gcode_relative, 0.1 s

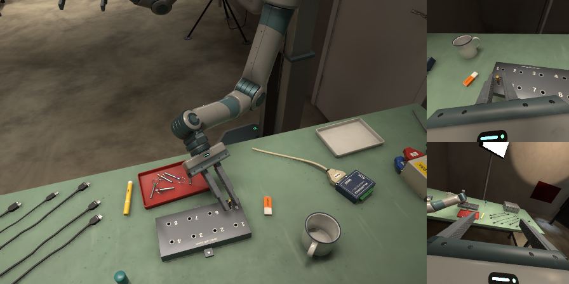R 696 -107 398, 25 94 -22, 96 -23 13, 128. L 452 645 58, -19 79 -59, 97 24 0, 23. Camera 637 1089 786, -22 -67 -71, -93 36 -5

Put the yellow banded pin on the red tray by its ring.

T2 G91 G1 X0.7 Y0.6 Z12.8 A0.0 B0.0 C0.0 S13.5
